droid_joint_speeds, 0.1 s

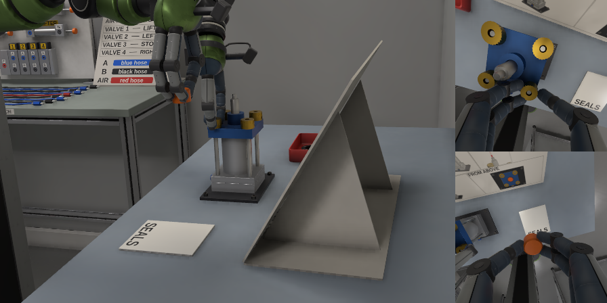R joints 6 10 103 38 -106 106, 520 -214 233, -1 -7 -100, -17 -98 7, 17, tips 0 -17 144, 12 17 146, -12 17 146. L joints -26 12 84 29 -75 124, 505 -36 145, -2 7 -100, 18 -98 -7, 17, tips 0 18 143, 12 -19 146, -12 -13 145. Torso joints 839. Base. Camera 836 -1016 387, -29 92 -28, 96 28 -5

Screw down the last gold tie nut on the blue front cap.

[0.00, 0.00, 0.01, 0.00, 0.00, 0.00, 0.98, 0.000, 0.000, 0.000, 0.000, 0.000, 0.000, 0.000, 0.000, 0.000, 0.00, 0.00, 0.19, -0.02, -0.16, 0.09, 0.87, 0.000, 0.000, 0.000, 0.000, 0.000, 0.000, 0.000, 0.000, 0.000, 0.000, 0.000, 0.000, 0.00]
